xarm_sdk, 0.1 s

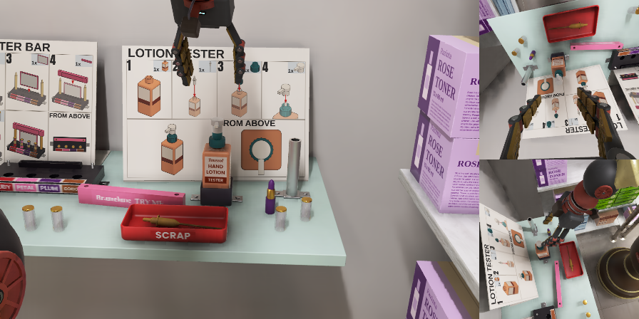R 698 -70 283, 52 -1 -85, 2 100 0, 80. Camera -195 -224 487, 92 10 -38, 12 -99 2
arm.set_servo_cartesian([697.9, -70.0, 283.0, -179.7, 31.4, 179.2])
arm.set_gripper_position(518)

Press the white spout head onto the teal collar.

arm.set_servo_cartesian([696.9, -69.7, 287.2, -179.8, 31.2, 179.2])
